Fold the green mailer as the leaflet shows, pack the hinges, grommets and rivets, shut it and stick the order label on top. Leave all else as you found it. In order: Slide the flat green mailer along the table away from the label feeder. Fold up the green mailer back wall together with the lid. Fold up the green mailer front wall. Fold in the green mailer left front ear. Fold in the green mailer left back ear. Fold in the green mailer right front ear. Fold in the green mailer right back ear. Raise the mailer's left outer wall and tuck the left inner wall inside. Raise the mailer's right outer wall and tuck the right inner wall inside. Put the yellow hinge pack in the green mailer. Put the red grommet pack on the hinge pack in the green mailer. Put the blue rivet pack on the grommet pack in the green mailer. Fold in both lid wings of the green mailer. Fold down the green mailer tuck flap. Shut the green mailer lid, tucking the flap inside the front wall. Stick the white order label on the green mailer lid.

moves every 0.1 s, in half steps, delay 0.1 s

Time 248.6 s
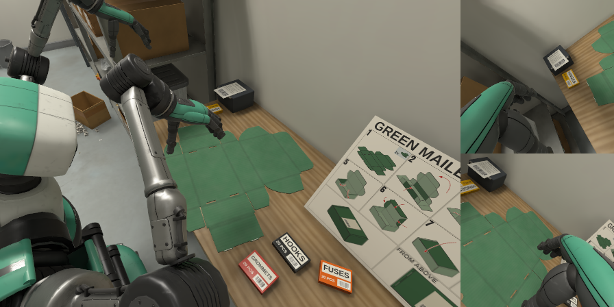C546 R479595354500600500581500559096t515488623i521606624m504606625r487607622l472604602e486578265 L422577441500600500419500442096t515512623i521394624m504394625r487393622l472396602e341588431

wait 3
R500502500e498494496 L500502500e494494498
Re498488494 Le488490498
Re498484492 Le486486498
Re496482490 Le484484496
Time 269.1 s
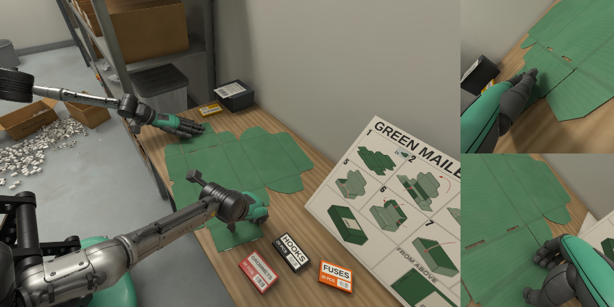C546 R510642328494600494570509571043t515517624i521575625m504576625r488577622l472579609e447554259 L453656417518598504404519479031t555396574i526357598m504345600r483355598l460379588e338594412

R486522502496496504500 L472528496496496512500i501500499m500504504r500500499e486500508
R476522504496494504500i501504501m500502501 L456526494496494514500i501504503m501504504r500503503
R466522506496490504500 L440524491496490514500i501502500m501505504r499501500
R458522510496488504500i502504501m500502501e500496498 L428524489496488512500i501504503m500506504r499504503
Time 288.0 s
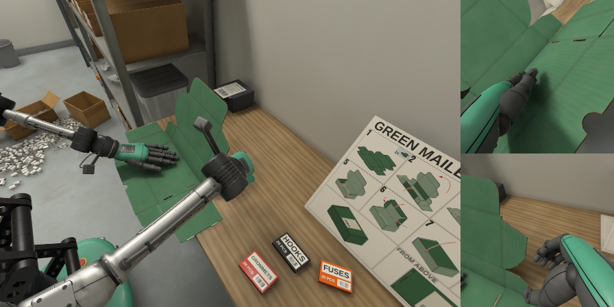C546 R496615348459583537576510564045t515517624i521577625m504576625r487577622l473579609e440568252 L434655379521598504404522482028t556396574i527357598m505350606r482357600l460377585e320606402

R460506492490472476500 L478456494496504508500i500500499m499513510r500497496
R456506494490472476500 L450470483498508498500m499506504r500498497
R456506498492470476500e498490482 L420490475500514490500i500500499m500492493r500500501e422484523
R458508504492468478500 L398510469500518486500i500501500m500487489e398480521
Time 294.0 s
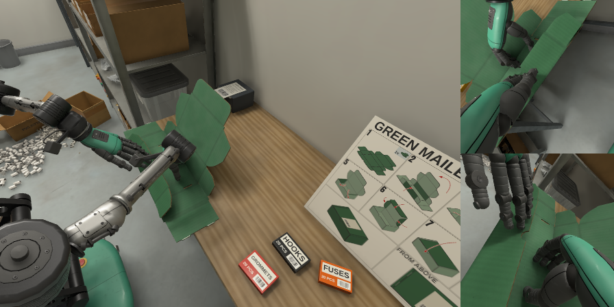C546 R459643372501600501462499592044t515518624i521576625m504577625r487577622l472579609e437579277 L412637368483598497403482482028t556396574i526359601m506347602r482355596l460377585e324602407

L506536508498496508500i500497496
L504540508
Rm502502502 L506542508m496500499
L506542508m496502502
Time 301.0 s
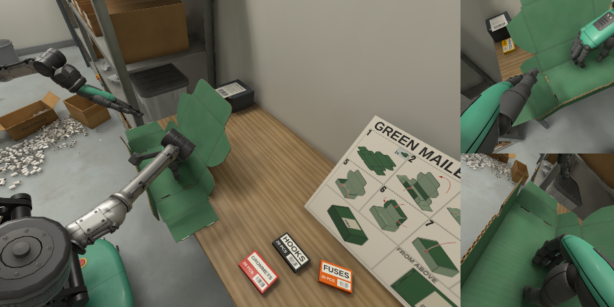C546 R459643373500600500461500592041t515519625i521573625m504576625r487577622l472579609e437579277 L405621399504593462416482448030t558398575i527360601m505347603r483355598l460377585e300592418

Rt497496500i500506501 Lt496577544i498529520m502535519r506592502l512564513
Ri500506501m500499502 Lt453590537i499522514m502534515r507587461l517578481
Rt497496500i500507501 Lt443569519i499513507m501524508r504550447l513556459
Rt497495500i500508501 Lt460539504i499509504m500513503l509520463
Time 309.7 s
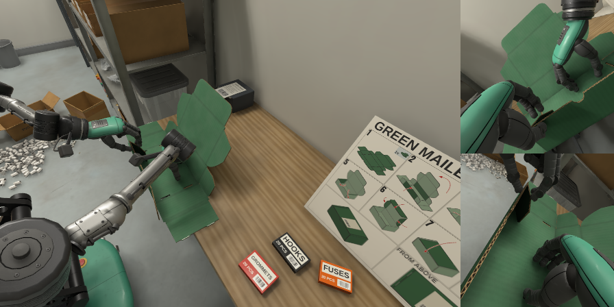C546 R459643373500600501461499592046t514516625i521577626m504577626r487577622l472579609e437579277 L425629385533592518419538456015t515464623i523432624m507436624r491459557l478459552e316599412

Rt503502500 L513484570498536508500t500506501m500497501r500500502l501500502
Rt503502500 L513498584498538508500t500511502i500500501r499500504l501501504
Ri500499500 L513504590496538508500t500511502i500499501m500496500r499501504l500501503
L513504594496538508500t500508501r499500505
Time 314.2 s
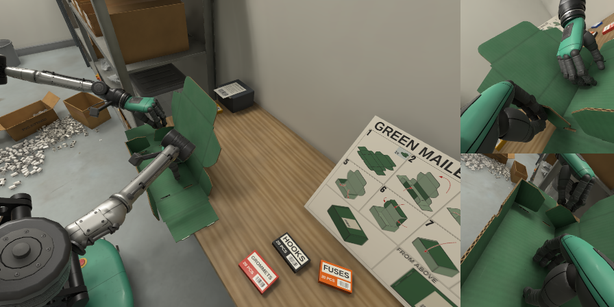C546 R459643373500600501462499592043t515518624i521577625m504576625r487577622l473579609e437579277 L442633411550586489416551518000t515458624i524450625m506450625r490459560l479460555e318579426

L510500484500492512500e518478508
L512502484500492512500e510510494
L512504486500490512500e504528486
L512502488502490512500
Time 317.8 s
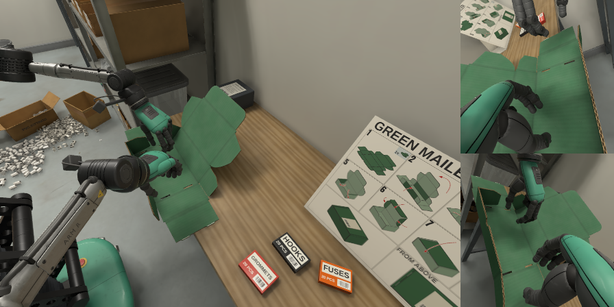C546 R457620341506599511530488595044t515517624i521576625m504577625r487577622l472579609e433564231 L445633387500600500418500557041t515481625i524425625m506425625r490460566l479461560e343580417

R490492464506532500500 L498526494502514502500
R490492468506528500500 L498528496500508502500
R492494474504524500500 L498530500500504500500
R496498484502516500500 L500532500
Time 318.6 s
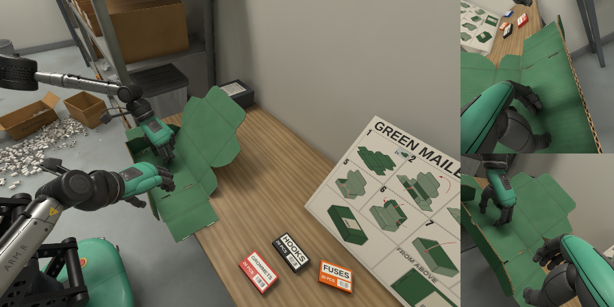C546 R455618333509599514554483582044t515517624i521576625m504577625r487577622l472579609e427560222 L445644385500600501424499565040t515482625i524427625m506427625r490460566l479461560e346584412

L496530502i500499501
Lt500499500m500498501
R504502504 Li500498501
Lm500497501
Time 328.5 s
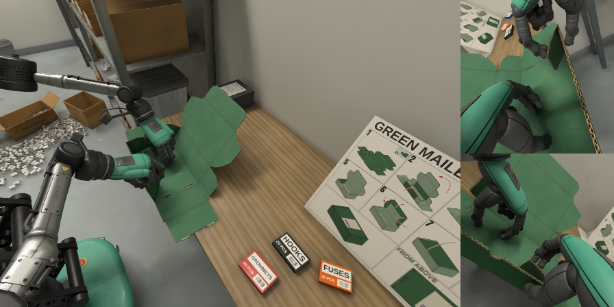C546 R445633354518598510584479551033t515523624i524573625m506570625r490540562l478539556e438576254 L445644385500600500424500565042t515483625i524424625m506427625r490460566l479461560e346585412

R502468498514490478500t500510498i499496499m500498499r500500503 Lt500494499
R514450500506476490500t501520495i499493498m500494497r500501499l501500499e506462462 Lt499494499i500500501m500499500
R536452496500468500500t502526492i499491497m500490496r500500497
R558474485496464506500t502517495m500492498r500500497l501500497 Lm500498500
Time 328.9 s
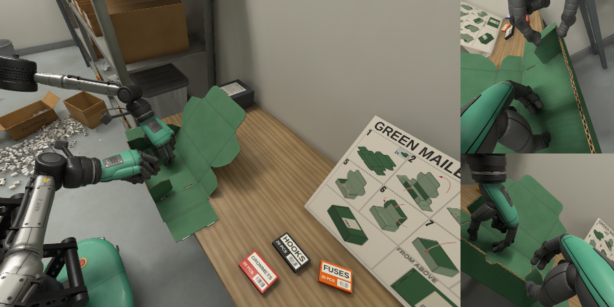C546 R445625354532592522575461554021t515531623i523568624m506567624r490540565l479539559e437574249 L445644385501600500424501565038t515479624i524425625m506428625r490460566l479461560e346585412

R576492477494462506500t499485504i501504502m500505503r500500502l500500502 Li500500501
R586502473494462506500r500500502l500500502 Lt500498500
R588506471494462506500i501506502r500500502
R588508471494464506500r500500502l500500501
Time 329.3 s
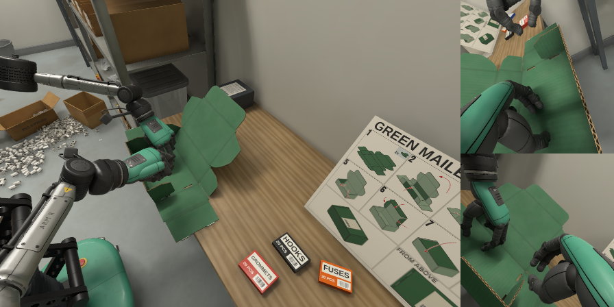C546 R461622348521594526556467576024t515529624i524568625m506567625r490540565l479539558e435561234 L445644385501600499424501565038t515479624i524426626m506426625r490460566l479461560e346585412

R576506477496468504500e506456498 Lt500499500
R556504485498476504500r500500501e510456508
R542502488498482502500e512456514 Lt500500501
R532506492496482504500e518442530
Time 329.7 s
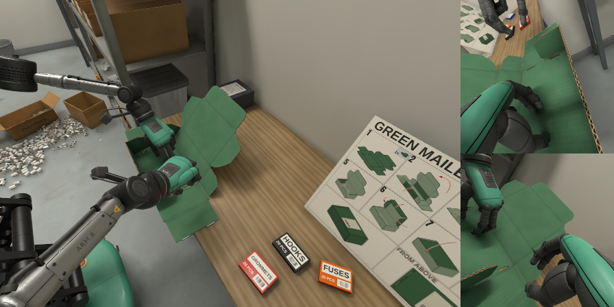C546 R473622344513595527541470586028t515525624i524568625m506568625r490540566l479539559e436554234 L446644385501600499424501565038t515479624i524426626m506426625r490460566l479461560e346585412

R536506490496486502500e518444534
R540500490498490500500e506480512 Lt501501500
R530504490498490502500 Lt500502500i499500500
R524504492498490502500
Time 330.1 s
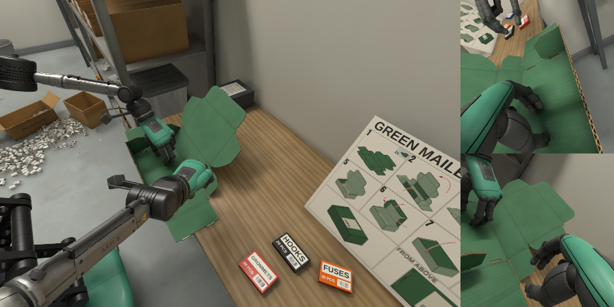C546 R482623341510596527532471590029t515525624i524568625m506568625r490540566l479539559e439547238 L445644385501600499424501565038t515479624i524426626m506426625r490460566l479461560e346585412

R518502496498492502500 Lt501503500
Li500499500
R504502502500498500500
R502502502 Lt501503501
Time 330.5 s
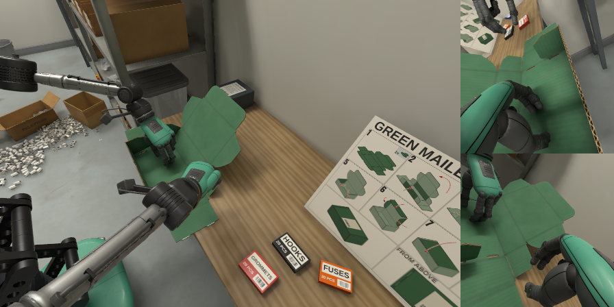C546 R484623340508596526528473592029t515525624i524568625m506568625r490540566l479539559e438550237 L446644385501600500424501565038t514480624i523426625m506426625r490460566l479461560e346585412

hold
hold
Lt502504501i500499501
hold
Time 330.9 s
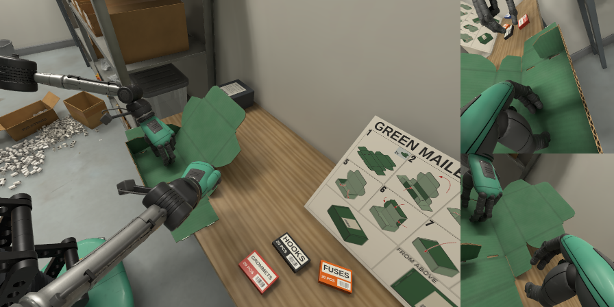C546 R484623340508596526527472592029t515525624i524568625m506568625r490540566l479539559e438551237 L446644385500600500424500565038t514479624i524426625m506426625r490460566l479461560e347584412

R500502504 Lt502505501
Lm500499501
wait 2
Lt502506501
R502502504e496514494
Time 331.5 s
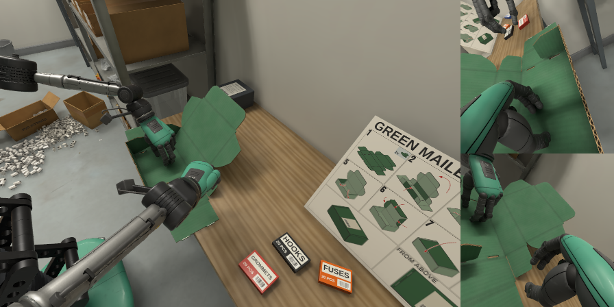C546 R484623340508596526527472592029t515525624i524568625m506568625r490540566l479539559e438550237 L446644385501600500424500565038t515479625i524426625m506426625r490460566l479461560e347585412

Re494528492
Re492532490 Lt502506500
Re492532492 Lt502507500
Re490534492
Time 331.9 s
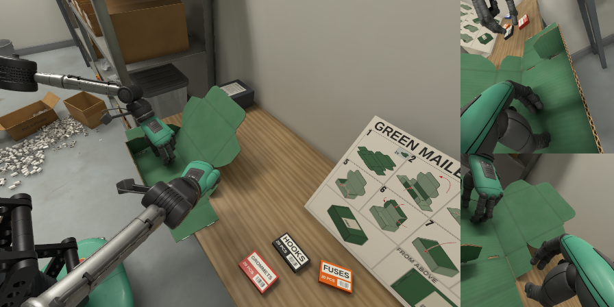C546 R484623340508596526527472592029t515525624i524568625m506568625r490540566l479539559e437555236 L446644385501600500424500565038t515480625i524426625m506426625r490460566l479461560e347585412

Re490536494
R504502500e490534494 Lm500498501
Re490534496 Li500498501
Re488534496 Lt501503501
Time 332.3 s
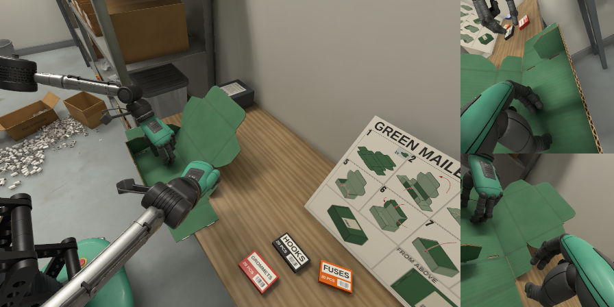C546 R484623340508596526527472592029t515525624i524568625m506568625r490540566l479539559e435562234 L446644385501600500424501565041t516483624i524426625m506426625r490460566l479461560e346585412

R502502504e488536498
Re486538500 Lt500502501
Re486540502 Lt500502500
R504500502e484542502
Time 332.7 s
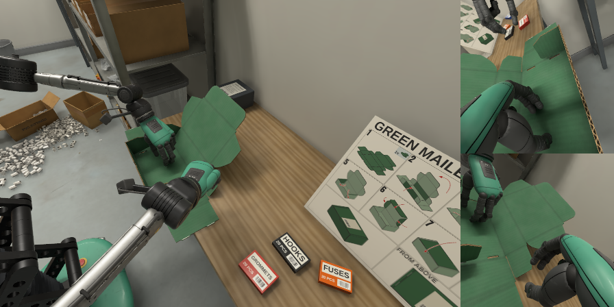C546 R484623340508596527527472592029t515525624i524568625m506568625r490540566l479539559e432572234 L445644385501600500424501565041t516482625i524426626m506426626r490460566l479461560e346584412

Re482546506 Lt500502500
Re480546508 Lt500501500m500498500
Re478548512 Lt499501500
Re476552516
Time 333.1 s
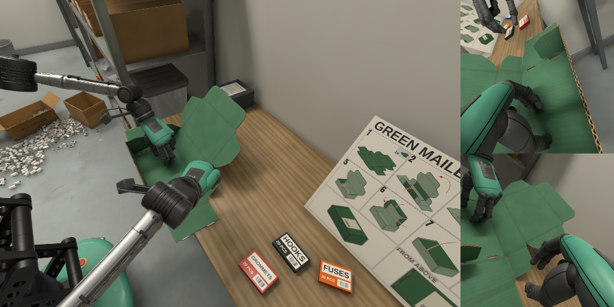C546 R484622340508596527527472592029t515525624i524568625m506568625r490540566l479539559e429579235 L445644385501600499424501565041t516482624i524426626m506426625r490460566l479461560e346585412

R504502504i500499500m500499500e474554520 Lt499500500
R512510506506500498500t500504500i500495500m500495500e476546520 Li500498500
R522520510516498496500e480536518
R532530514526494494500t500504500i500495500m500495500
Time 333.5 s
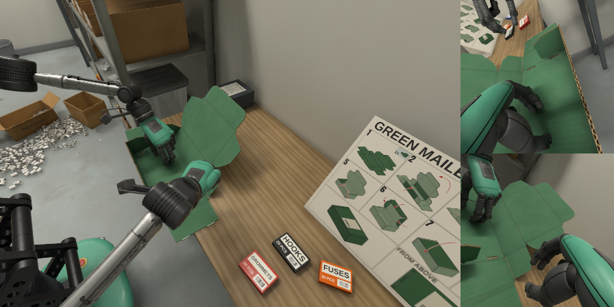C546 R485624341509595530527469591024t515527624i524566625m506565625r490540566l479539559e423591240 L445644385501600499424501565042t516482624i524425625m506424625r490460566l479461560e346585412

R538536516532494492500t500504500i500495500m500495500
R542538516536494492500t500504500i500495500m500495500 Lt499500501m500501501
R544540518536494492500i500495500m500495500
R544542518536494490500t500504500i500495500m500495500 Lt498499501
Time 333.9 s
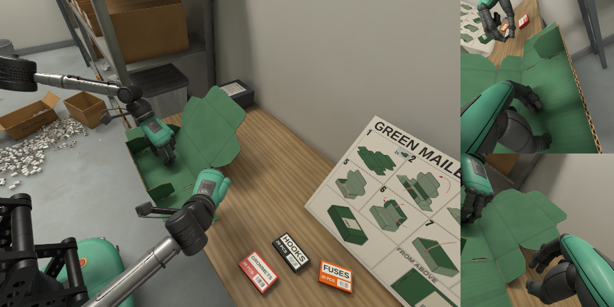C546 R491629344511586549521450584014t515531624i524560625m506560625r490540566l479539559e420598246 L445644385501600500424501565042t516482624i524425625m506424625r490460566l479461560e346584412

R544542518536494490500t500504500i500495500m500495500 Lt498499500i500499501
R536540522532496490500t500504500i500495500m500495500
R524538530526496492500t500504500i500495500m500495500 Lm500501501
R500532534516498496500t500504500i500496500 Lt498498500
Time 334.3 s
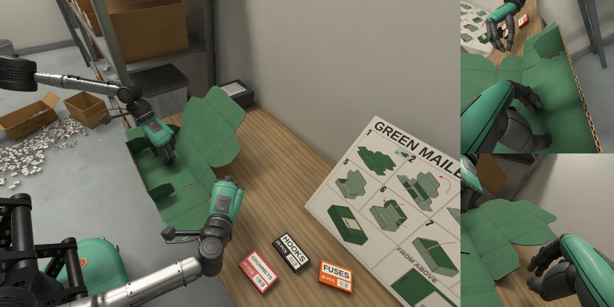C546 R500637349514568572514427567003t515536624i524554626m506553626r490540566l479539559e420602268 L445644385501600500424500565042t515482625i524426625m506425625r490460566l479461560e346584412

R478522536506500498500t500504500
R468508518t500504500 Lm500501500
R466486496t499504500
R462478484494500500500t500504499i499497499m500497499 Lt498497499m500502500
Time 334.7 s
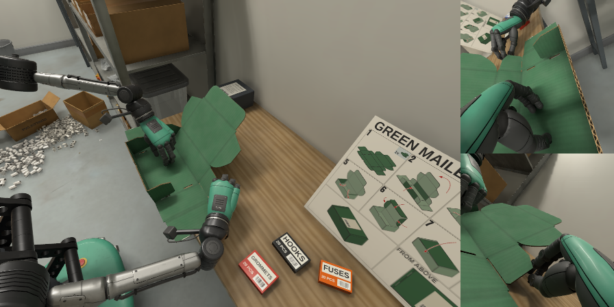C546 R497640354515564576512423563000t516540624i524551626m506551626r490540566l479539559e417604270 L445644385501600500424501565042t516482625i524426626m506425626r490460566l479461560e346584412

R458478486490498502500t501514494i497492497m499492496r500500497l500500498
R456478494484498504500t501512495i498493497m499494496l501500497e481504430
R454478502478500506500t500505498i500498499m500498498r500500497l501501497
R454480514472502506500t501502500i500499500m501500500r500500497l501501497 Lm500502500
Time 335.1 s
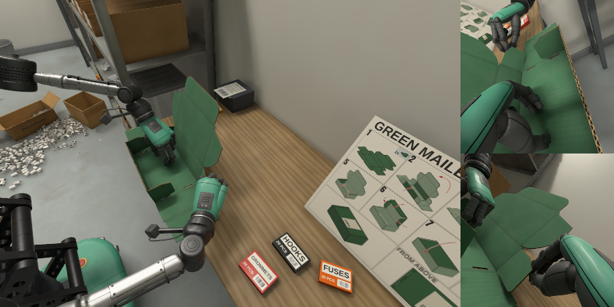C546 R487634351514571569513429569000t515542624i523549625m506549624r490540564l479539557e411607253 L446644385501600499424501565040t515481624i524426625m506425625r490460566l479461560e346585412

R456482524470504506500m500499500r500500497
R460488530470510508500r500501498l500501498
R468492536470516510500t500503499l500500499
R476496540470520510500i500499499m500499499l500500501
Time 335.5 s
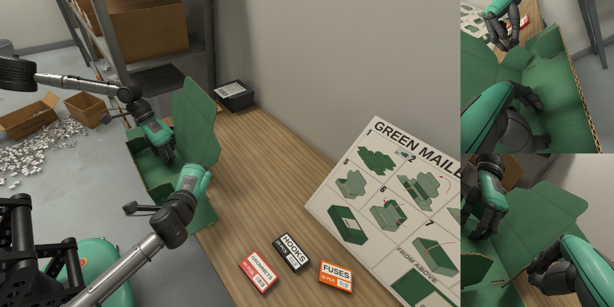C546 R477631355513585552520447582000t515541624i523549625m506550625r490541561l479541554e417600245 L445644385501600499424501565040t515481624i524426625m506425625r490460566l479461560e346585412

R486498542472524510500r500500501 Li500498500
R494502544474526510500 Lt499497500
R502504544476528510500t501504499
R506508540480528510500 Lm500503500
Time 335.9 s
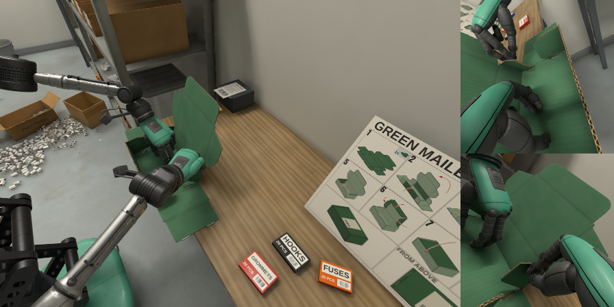C546 R474631363513594532537465586000t514540625i523547625m506549625r490541561l479540555e419601254 L445644385501600500424501565040t515481624i524425625m506425625r490460566l479461560e346585412

R508514536482526510500
R510520532482522510500i501502500
R512524530484520510500
R512524526486518508500t500503498
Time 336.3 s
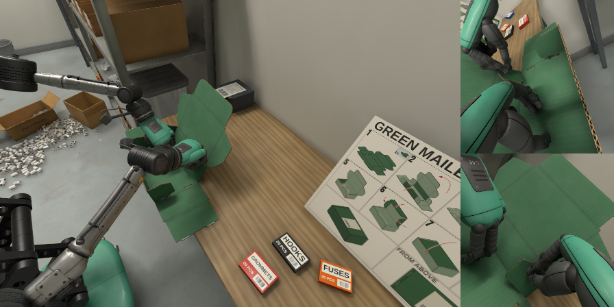C546 R475633369512597519552477582000t514540625i523547625m506549625r490541561l479540555e419603264 L445644385501600500424500565040t515481624i524425625m506425625r490460566l479461560e346585412

R512520522488516508500
R508514516492510506500 Li501499501
R504508508496504502500t500504499m500499500
hold
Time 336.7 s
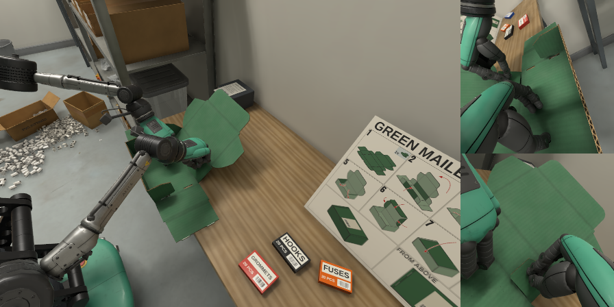C546 R476636373508599510562487577000t514539624i523547625m506549624r490541561l479540555e420602273 L445644385501600500424500565040t515481624i524425625m506425625r490460566l479461560e346585412

Rr499500499 Li500499501
Lt499498500
Ri500502500
Li500500501m500499501
R504504500 Lt499499500m500498500
Rt501504499
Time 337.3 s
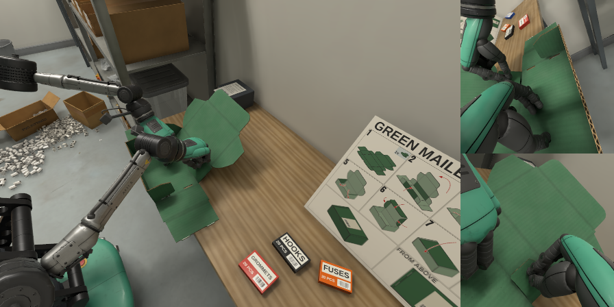C546 R476636373508599510562487577000t514539624i523547625m506549625r490541561l479540555e420602274 L445644385501600500424501565039t515480624i524425626m506428625r490460566l479461560e346585412

Lm500497500
R504502500 Lm500499500
hold
hold
